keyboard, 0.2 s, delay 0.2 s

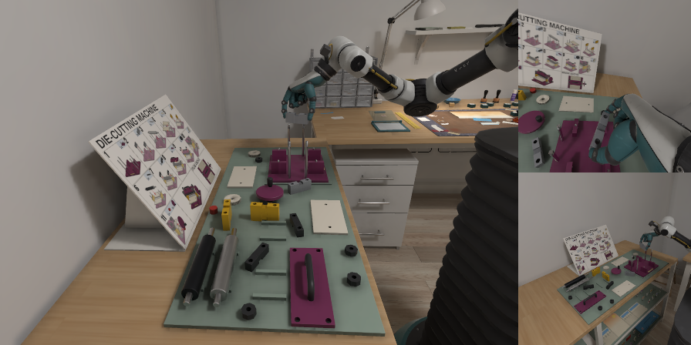R 106 263 935, -16 93 -32, -89 0 45, 44, tips 16 5 124, 16 84 125, 6 45 63, -10 43 56, -22 42 50. Base. Camera 455, -2 44 90, 100 4 0

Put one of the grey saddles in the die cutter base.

> a3 f4 s24 q7 x15
